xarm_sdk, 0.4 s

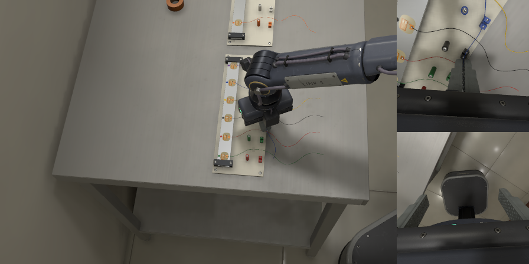R 445 -12 1065, 0 0 -100, 0 -100 0, 110. L 498 342 872, -4 1 -100, -19 -98 0, 1. Camera 98 609 1898, 41 -11 -90, -48 -87 -12
right.set_servo_cartesian([445.4, -11.6, 1065.2, 179.9, 0.1, 0.0])
right.set_gripper_position(850)
left.set_servo_cartesian([498.4, 342.2, 872.3, -179.9, 2.4, -10.9])
left.set_gripper_position(10)

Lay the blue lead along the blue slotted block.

right.set_servo_cartesian([445.3, -11.7, 1065.3, 180.0, 0.1, 0.0])
left.set_servo_cartesian([517.3, 353.8, 894.9, -179.5, 14.7, -31.8])
left.set_gripper_position(41)
